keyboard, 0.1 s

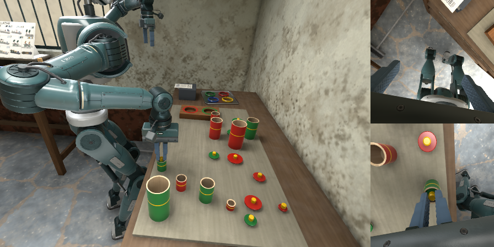R -64 430 505, 0 100 -2, -100 0 -3, 12. L -199 161 1156, 0 100 0, 44 0 -90, 110. Base. Camera 1321, 2 51 86, 100 -4 0

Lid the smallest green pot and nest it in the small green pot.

R> f1 x12
